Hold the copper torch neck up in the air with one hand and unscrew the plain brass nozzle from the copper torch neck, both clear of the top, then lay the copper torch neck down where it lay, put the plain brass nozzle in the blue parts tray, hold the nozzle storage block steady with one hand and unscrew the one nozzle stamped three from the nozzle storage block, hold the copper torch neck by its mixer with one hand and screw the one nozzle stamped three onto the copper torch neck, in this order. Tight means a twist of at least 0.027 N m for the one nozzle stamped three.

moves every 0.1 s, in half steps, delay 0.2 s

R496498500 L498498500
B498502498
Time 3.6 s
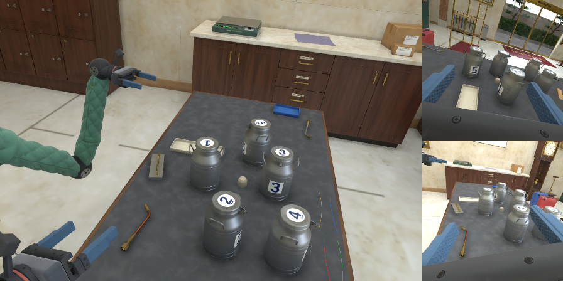C533 R454619353545507589584463461110e368678215 L450619538595507468469492405110e360734544

B493506493
B487511486
B480517478
R494494503 B473523471
B467528465
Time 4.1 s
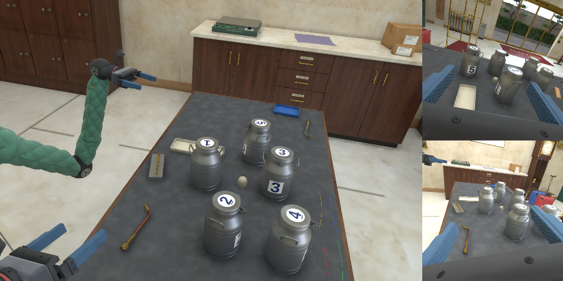C533 R448619351547507588583463458110e360679215 L450620536593507465466492406110e360734545

L497498504 B463532459
B459536455
B455540451
B451543447
B449546444
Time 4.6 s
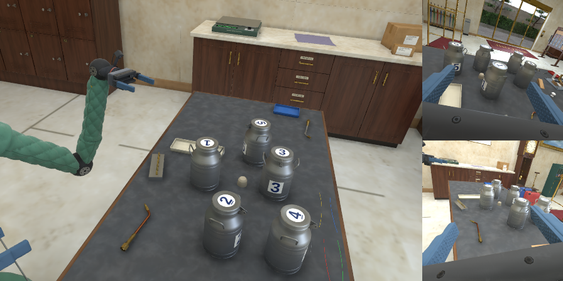C533 R418619345560507580576463447110e314678223 L447619527587507452452492413110e360734550

B448547442
B448547442
B448547442
B449545444
B453541449
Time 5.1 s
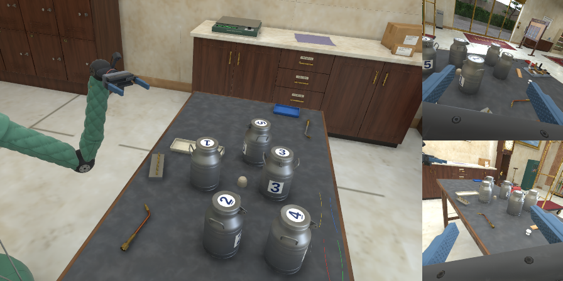C533 R373619343576507565563463431110e248678246 L441620515575507434434492425110e361734556

B456539452
B460536456
B463532460
B469526467
B475521473
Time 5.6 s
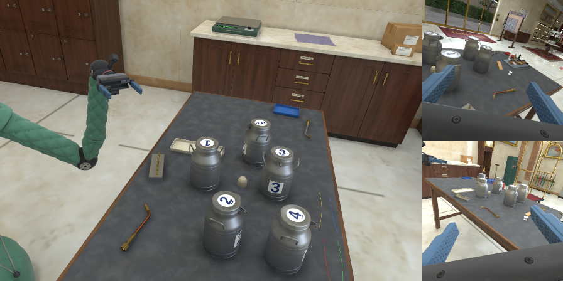C533 R333619352587507549548463420110e184678285 L433620507560507421421492439110e363734562

B482516480
B488511487
hold
hold
hold
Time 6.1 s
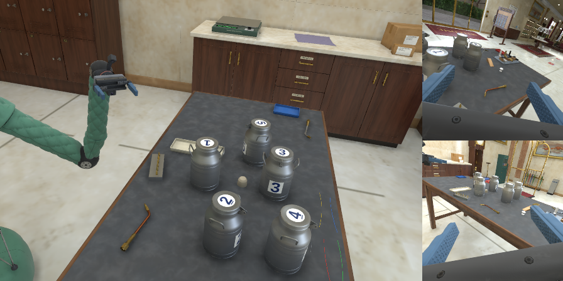C533 R320619356590507543542463418110e167678300 L430620504555507417417492445110e364734564

hold
hold
hold
hold
hold
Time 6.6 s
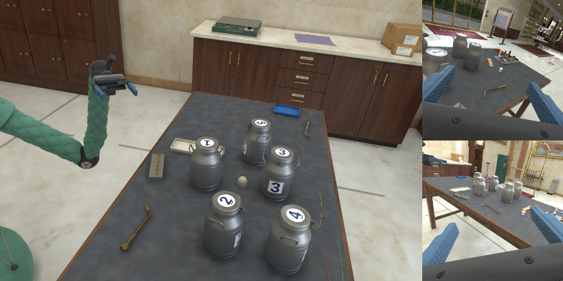C533 R320619356590507543542463418110e167679300 L430619504555507417417492445110e364734564

hold
hold
hold
Le492494531
Le484486566
Le482480581
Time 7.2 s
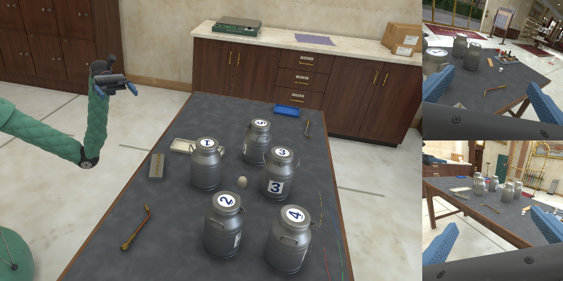C533 R320619356590507543542463418110e167679299 L430619504555507417417492445110e363734567

Le480476579
Le480472579
Le479470577
Le479466577
Le481462573
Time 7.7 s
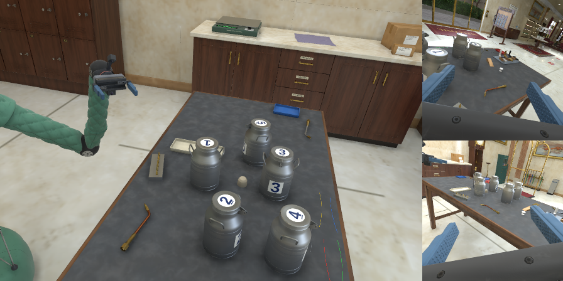C533 R320619356590507543542463418110e167679299 L430620504555507417417492445110e357726589

Le481458571
Le479456571
Le478452569
Le480450565
Le480446563
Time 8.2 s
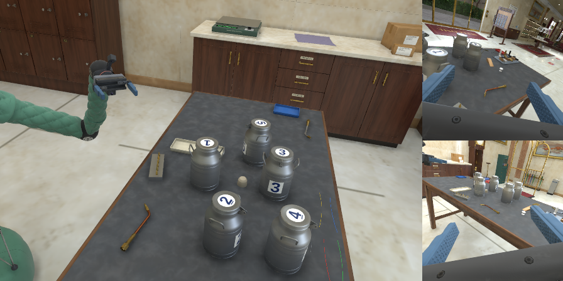C533 R320619356590507543542463418110e167679299 L430620504555507417417492445110e351715609

Le483448555
hold
Le497488510
hold
hold
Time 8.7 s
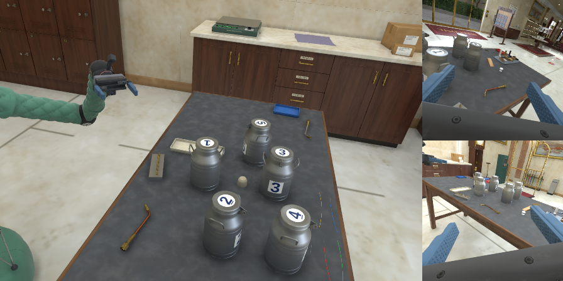C533 R320619356590507543542463418110e167678299 L430620504555507417417492445110e347705620

hold
R515502508498494502460 L506496487511506493460
R534508516496488502460 L515494474522512483460
R542510517496488502460e514394470 L521494471526514481460
R534508512496492502460e515420476 L517496478522512483460
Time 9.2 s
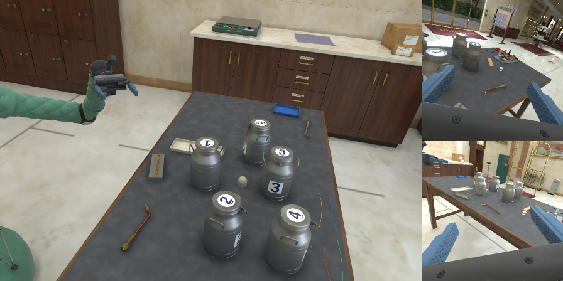C533 R321619357589508545544462419110e168676298 L431619503554509416416496446104e348702621

R521504507496494502464 L510494485515510488460
R517504508498492502500 L506494485513508488467
R519504508498494502500e557540489 L506494485513508488500
R521504507496494502500e559552489 L508496485513508490500
R519504510496494502500e564554492 L508496485513510490500e517456506
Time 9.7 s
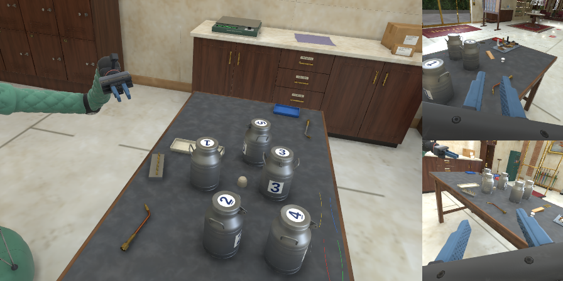C533 R331622360584512553553461424066e177664292 L436619496546518413412519457022e356688624

R519504510498494502500 L508494485513510488500e515448510
R519504510498492502500 L508494485513508488500
R530506510496490502500 L511494478516512486500
R542510515495490505500 L519494471522520481500e557516439
R548512516493488505500 L522494467523524477500e568532415
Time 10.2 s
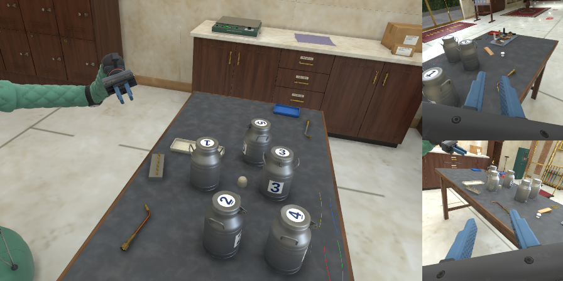C533 R337624362581515557558461428050e188674291 L439618492541524412411531467022e359678625

R551514518493486505500 L523494461525524475500e567516419
R557514521493486505500 L525490459527528471500e567494423
R561514525491486507500 L527488454528536468500e570486415
R572518527491484507500 L532490450532542466500e576482400
R584522530489484509500 L537488443532548462500
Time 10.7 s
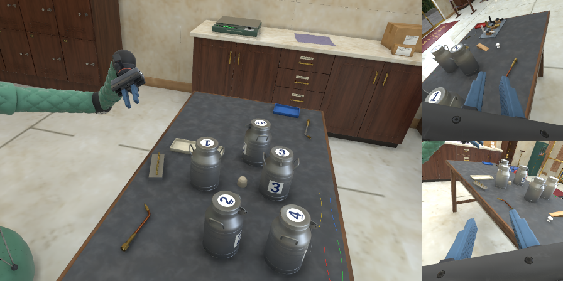C533 R351628367573522565568459438050e214683291 L446617483528537412416555496022e375680608

R593526533487484512500 L539488439529552460500
R592522531487486512500 L536488445524550463500
R591522533487488512500 L529486454520546467500
R591522533488490514500 L524488463515540474500
R593522533488492514500 L516490470510530481500
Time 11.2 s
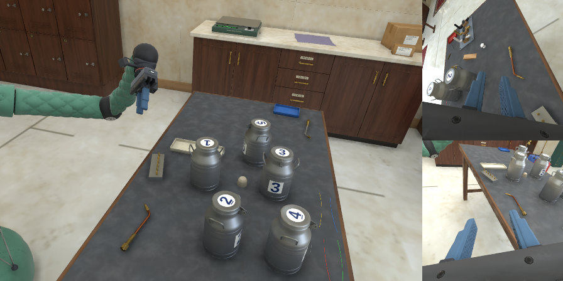C533 R376635376559536572580461454050e248686295 L457616467505556417449573546022e394672581

R592524531488496516500 L506494485505514491500
R595524533488498516500
R593522533488498516500 L496496500
R592522531488500518500
R594524531490502519500
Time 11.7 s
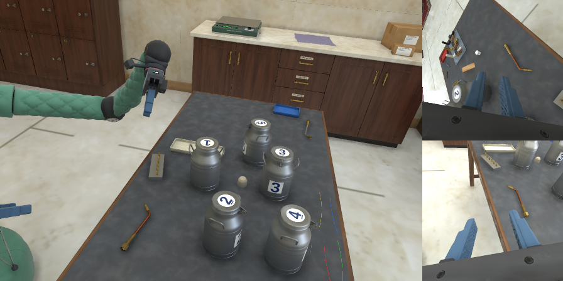C533 R402642386547552571588468465050e278680304 L461614461495563422472574562022e400666569

R592524531490502519500
R592522531490502519500
R592520531492504519500
R592522531492506519500
R588520529492506519500
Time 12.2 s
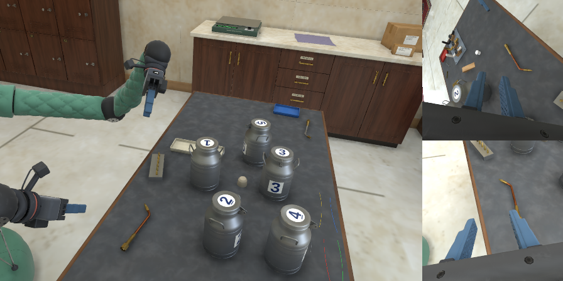C533 R431650396534568565593483468050e308667321 L461614461495563422472574561022e400666569

R580518526494506517500
R569516524496506515500
R559512519496504513500
R542508513497504510500
R519502506
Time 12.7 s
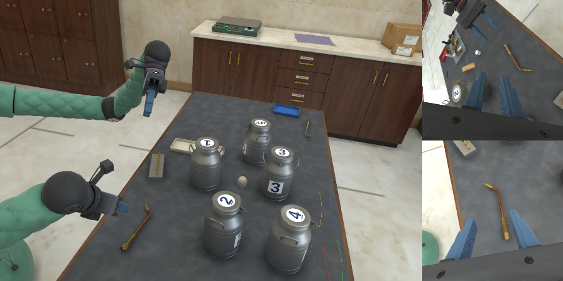C533 R453656405524576560594497465050e327656340 L461614461495563422472574561022e400666569

hold
hold
hold
R498496500
hold
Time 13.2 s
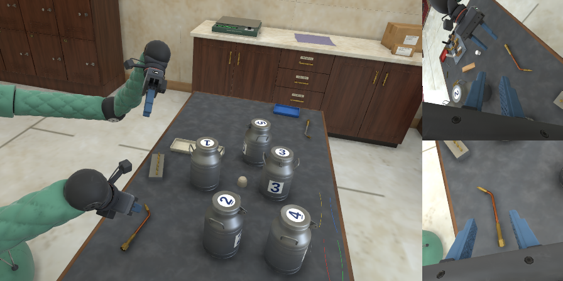C533 R457657406523578559593500464050e329655342 L461614461495563422472574561022e400666569

R496494499 L496494500
R496492499
hold
hold
hold
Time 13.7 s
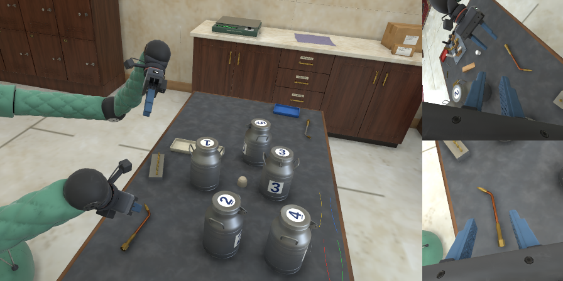C533 R457657406523578559593500464050e329655342 L461614461495563422472574561022e400666569

R496524499500500500486
R494554499
R494576499
R494580501
R494578499
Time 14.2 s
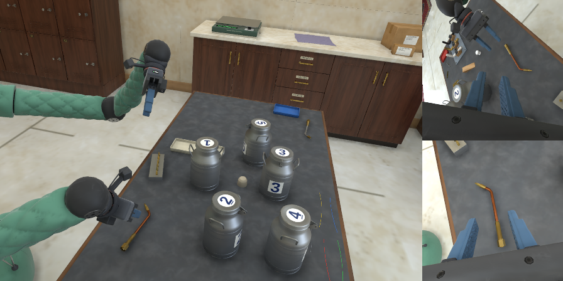C533 R457665406523578559593500464037e328658342 L461614461495563422472574561022e400666569

R496568499
R496562499
R496548500
R496540499
R498530498
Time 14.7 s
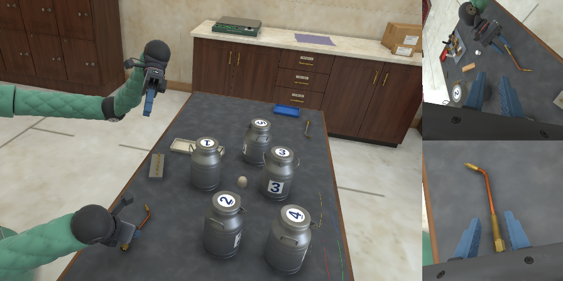C533 R456685406523578559593500464036e325669341 L461614461495563422472574561022e400666569

R498512498
hold
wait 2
R498496500500500500464
hold
hold
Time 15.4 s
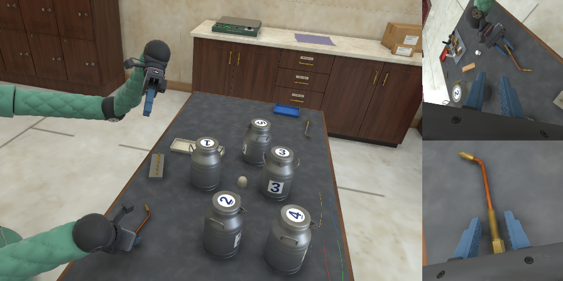C533 R456690406523578559593500464036e324673341 L461614461495563422472574561022e400666569

hold
hold
hold
R496494500 L499498494
R496476500 L507508473502504498500
R496452499502502500500 L518520447504508498500
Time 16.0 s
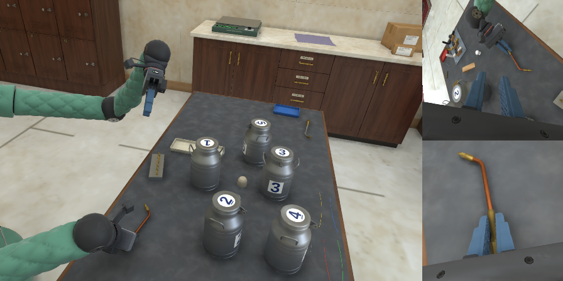C533 R456690406523578559593500464011e324673341 L461614461495563422472574561022e400666569

R494428497511514507500 L525528426504510500500
R489414495524528513500 L528532418504510500500
R481410496534536516500 L526532420504510498500
R477414495543538519500e482524488 L524526431502510498500
R477420493547538520500e483532490 L521522441502508498500
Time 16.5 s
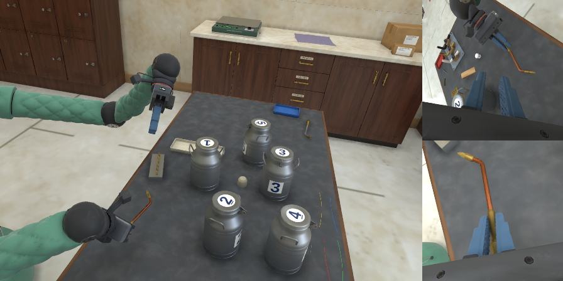C533 R455674405526572564587512451011e323669339 L468622444489565425477572566022e404665556

R479426495547536520500e483532492 L518520451502506498500
R479434495543530521500 L509508473
R481440496538524517500 L499498492500500500500
R484450498534518516500 L496496500
R485458496528514513500
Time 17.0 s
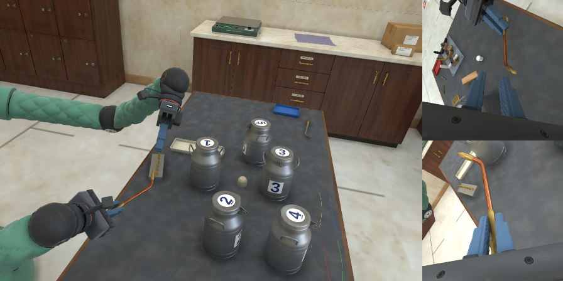C533 R450655404538550578561550439011e316675332 L473627432485566427482571568022e406664543

R491476495517508508500
hold
hold
hold
hold
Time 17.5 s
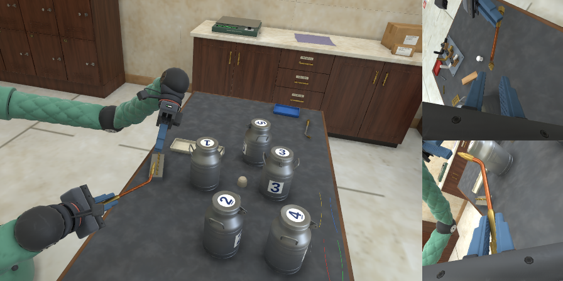C533 R448648403541539582551565444011e313678330 L473627432485566427482571568022e406664543

hold
L496494499
R496496500
hold
R496496499 L496496499
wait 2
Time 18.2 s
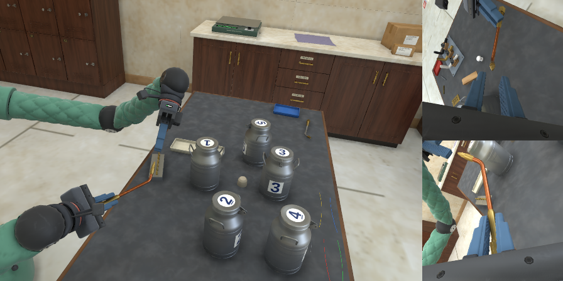C533 R448648403541539582551565444011e313678330 L473627432485566427482571568022e407664543

L492510483500500500496
L488524467
L487530461
L490522469
L491518475
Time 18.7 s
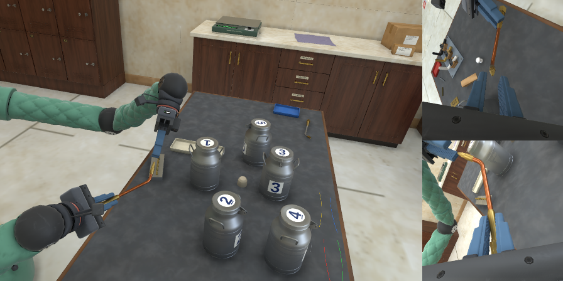C533 R448649403541539582551565444011e313678330 L472632426485566427482571568018e406666540

L494512483
L495504491
hold
L496496499
hold
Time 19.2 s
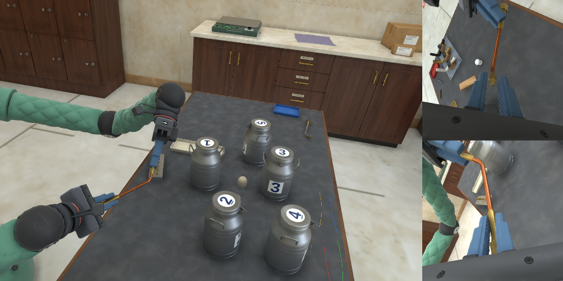C533 R448648403541539582551565444011e313678330 L471635423485566427482571568018e406668539

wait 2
L498496498500500500482
L498496498500496504500e500508480
L498498498506472532500
L498498498514444561500
L498496500517432574500
L496494500518430576500
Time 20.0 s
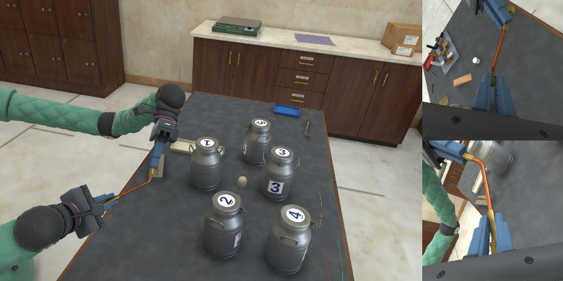C533 R448649403541540582551565443011e313678330 L471636422484566426461564566007e406669538

L496496499518430576500
L496496499518430578500
L498498498516430579500
L498496500518430576500e501502488
L496496500518430576500
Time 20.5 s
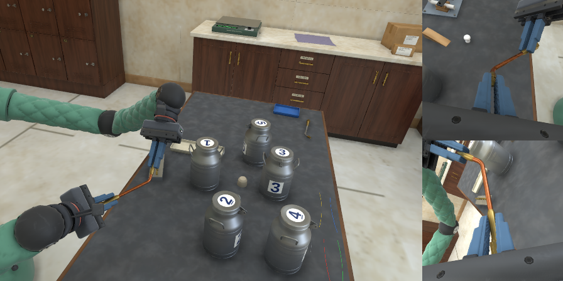C533 R448649403541539582551565444011e313678330 L471635422484566426403502523007e406668539

L496496499518430576500
L496496499518428578500
L496496500518430578500
L498498500516432577500
L498498500518430578500e500502486
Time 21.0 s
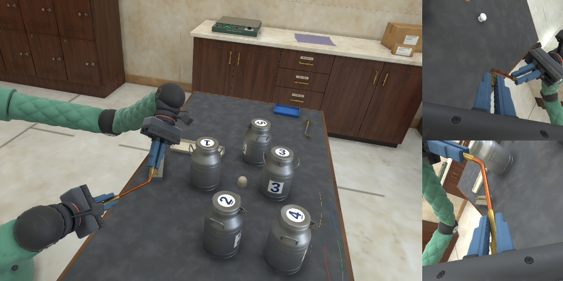C533 R448648403541539582551565444011e313678330 L471635422485566426433438458007e406667540

L496496499518430576500
L496496499518430576500
L496496500518430578500
L498496500516430577500
L498496498517432574500
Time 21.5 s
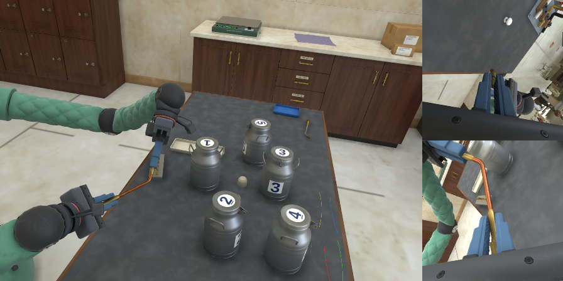C533 R448649403541540582551565444011e313678330 L471635422485566426535434434007e406666541

L496496499518432576500
R496496499502500498500 L496496499518430578500
L496496499518430576500e501502488
L498496500518430576500
L498496500515434573500
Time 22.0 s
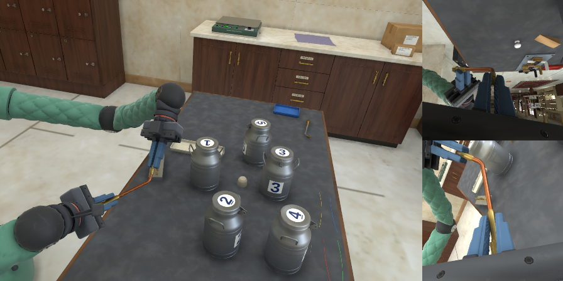C533 R448649403541539582551565444011e313679330 L471635422485566427596493474007e406664543

L498496500510458545500
L496496500504486516500
L496496499500498502500
hold
L498496500500500500510
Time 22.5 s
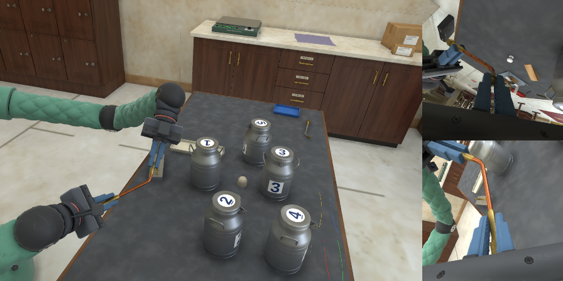C533 R448649403541539582551565444011e313679330 L471635422485566427596529506007e407663543

L498496500500500500509
hold
hold
L496496499499504494500
L496496499492528469500
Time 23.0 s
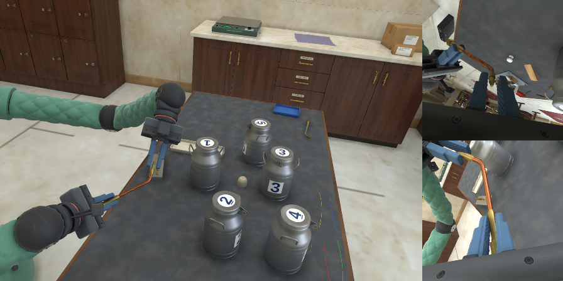C533 R448649403541539582551565444011e313679330 L471635422485566427596529506016e407663543

L496496500487554441500
R498496500 L498498500485564429500
L498496498485566425500
L496496499483568426500
L496494499483566426500
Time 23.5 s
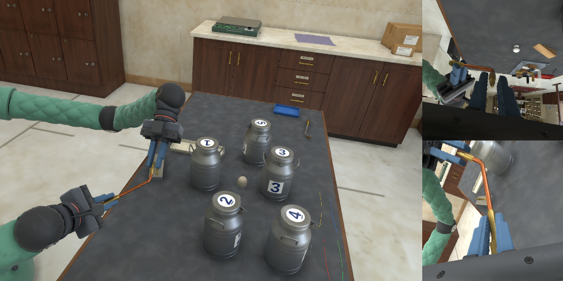C533 R448649403541539582551565444011e313679330 L471636423485566427593485467016e406664543

L498496498483564428500
L496496499485566427500e499512476
L496496499485566427500
L498496498483566426500
L498496500483564428500
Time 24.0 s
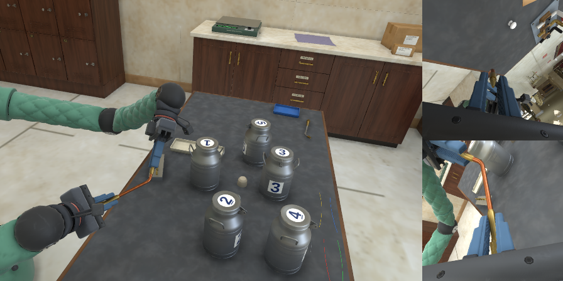C533 R448649403541539582551565444011e313679330 L471635422485566426526431433016e406666541

L496496500485566425500
L496496500485566425500
L498496500485566425500
L498496498483566428500
L496496499483568426500
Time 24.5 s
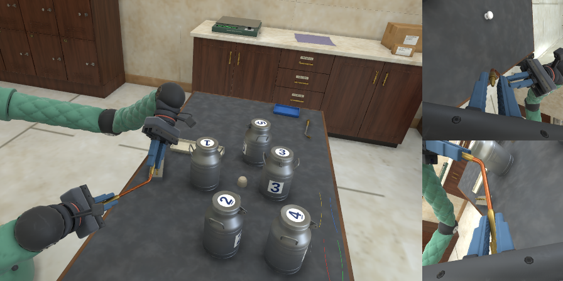C533 R448649403541539582551565444011e313679330 L471635422485566426431440460016e406667540

L496498500485566425500
L498496500485566427500e500506480
L498496500483566426500
L496496499483566426500
L496496499485568425500
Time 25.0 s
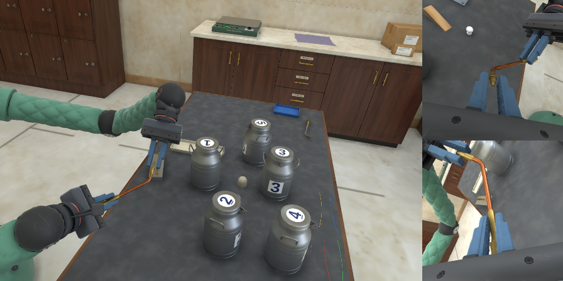C533 R448648403541539582551565444011e313679330 L471635422485566426401494515016e406667539

L496494499485562431500
L498496498491538459500
hold
L496496499500502498500
hold
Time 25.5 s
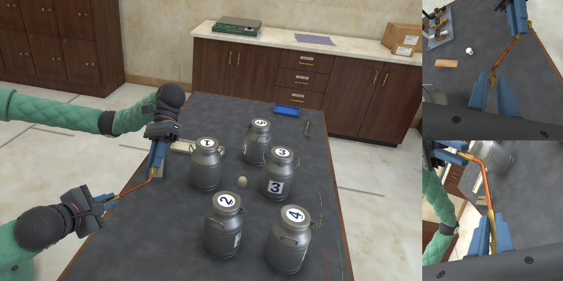C533 R448649403541539582551565444011e313679330 L471635422485566426431546556016e406668539

L496496500500500500484
hold
L496496499
hold
L496496497500494504500
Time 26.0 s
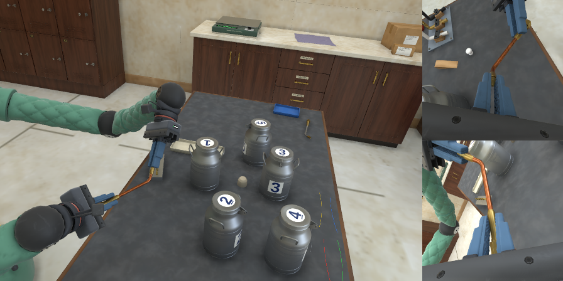C533 R448649403541539582551565444011e313679330 L471635423484566426431546556007e406668539

L496496499506472530500
L496496499513448559500e500504484
L498496498517436572500
L498496498515434573500
L496496499515432573500
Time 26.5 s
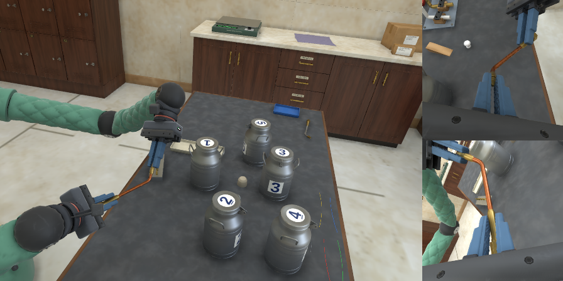C533 R448649403541539582551565444011e313679330 L471635422485566426409519536007e406668539

L496496500517434572500
L496496499517434574500
L498496498515432575500
L498496500515434575500e500504484
L496496500517434574500
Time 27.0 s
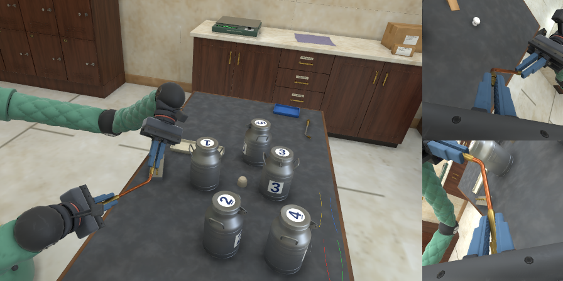C533 R448649403541539582551565444011e313679330 L471635422485566426416452474007e406667540

L496496499517434574500
L496496499515434573500
L498496500515434573500
L498496500517434572500
L498496498517434572500
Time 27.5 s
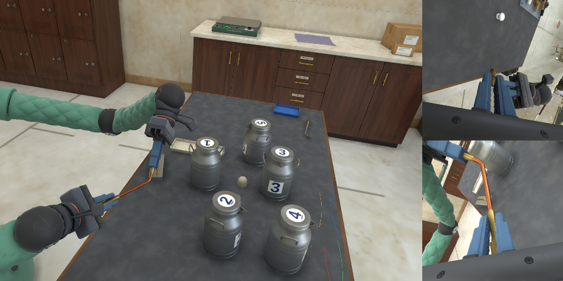C533 R448649403541539582551565444011e313679330 L471635422485566426504426433007e406666541

L496496499515434575500
L496496499515434573500
L496496500517434572500e502502484
L496496500515436573500
L498496498515432575500
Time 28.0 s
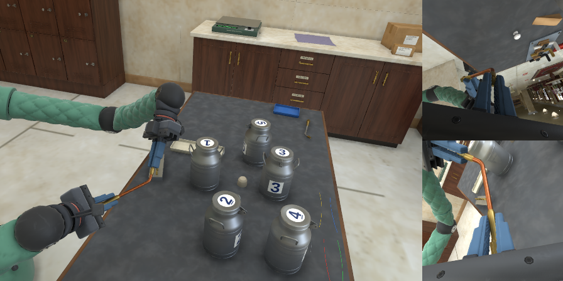C533 R448649403541539582551565444011e313679330 L471635423485566427582467454007e406665542

L498496498517434574500
L496496499515438569500
L496496500509460543500
L496496500
hold
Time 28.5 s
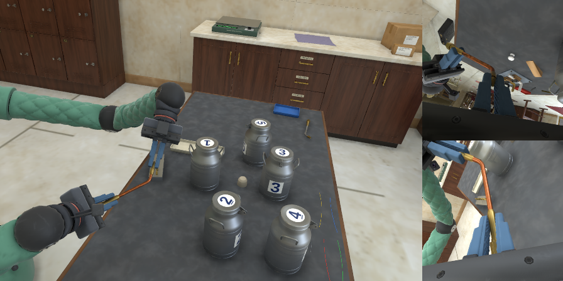C533 R448649403541539582551565444011e313679330 L471635422485566427596527505007e407664543

hold
hold
L496496499500500500510
L496496499500500500509
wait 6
L498496500498504496500
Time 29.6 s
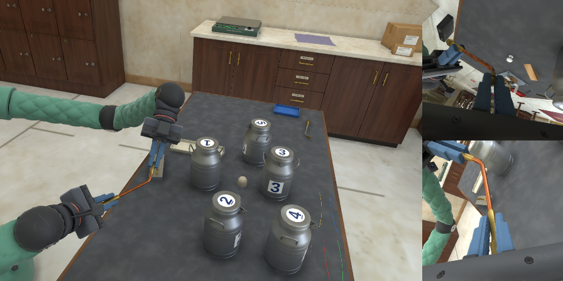C533 R448649403541539582551565444011e313679330 L471635422485566427596528506015e407664543

L498496500492528469500
L498496500487554441500
L496496499485564429500
L496496499485566427500
L496494499485566425500
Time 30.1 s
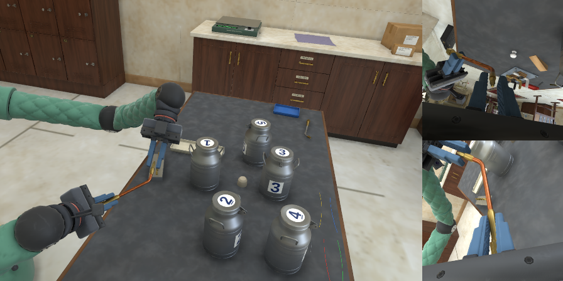C533 R448649403541539582551565444011e313679330 L471635422485566426599505485016e406664543

L498494500483564426500
L496496500483566426500
L496498499485566427500
L498496498485568425500e499510476
L498496498485566425500
